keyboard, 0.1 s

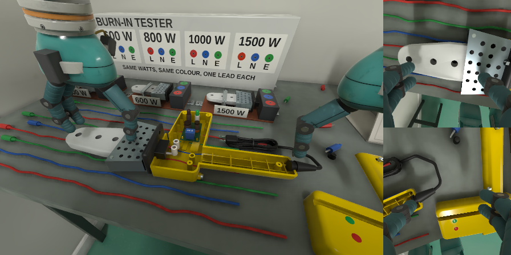R 215 167 129, 14 99 -2, 86 -13 -49, 88, tips 0 -53 146, 12 53 147, -12 53 147. L -158 167 200, -13 99 2, 98 13 -16, 89, tips 0 53 146, 12 -53 147, -12 -53 147. Base. Head 14 40. Camera 246, 0 64 77, 100 0 0

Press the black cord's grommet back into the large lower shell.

R> a8 r1 w8 k1 q3 l2 z2
